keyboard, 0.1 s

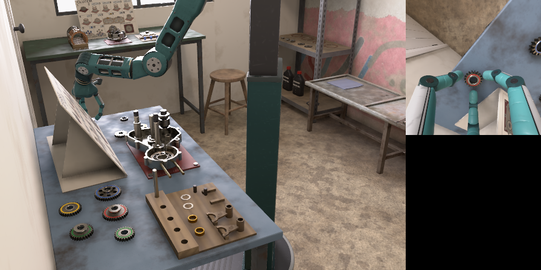R -470 627 1514, 0 100 0, 56 0 -83, 44, tips 0 -31 152, 26 15 153, -26 15 152. Base. Camera 1451, -1 43 90, 100 3 0

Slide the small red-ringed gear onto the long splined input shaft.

-
